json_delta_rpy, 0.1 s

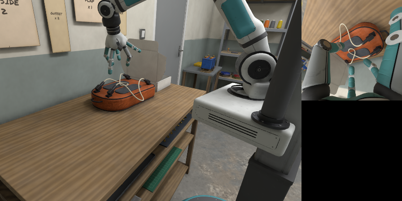R 616 202 278, 15 -33 -93, 97 22 8, 70, tips 0 -43 146, 112 -36 129, 25 35 147, -25 35 147, -113 -37 129. Base. Camera -124 715 452, 65 -65 -39, -69 -72 5

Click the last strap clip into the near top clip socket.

{"done": true}
